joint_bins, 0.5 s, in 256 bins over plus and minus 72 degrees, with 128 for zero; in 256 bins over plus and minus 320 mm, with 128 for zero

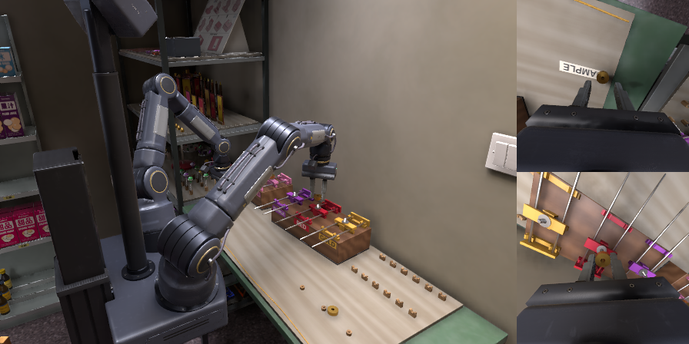R joints -23 62 2 49 -20 78 -10, 600 11 970, -1 0 -100, -65 76 0, 27. L joints 31 26 9 110 -35 42 13, 396 370 873, 0 0 -100, -17 99 0, 42. Torso joints 518. Base. Camera -138 -882 1522, 45 81 -37, 87 -50 -2

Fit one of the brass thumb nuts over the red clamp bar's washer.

128 128 128 129 128 126 128 0 128 128 128 128 128 128 128 98 128 128 128 128
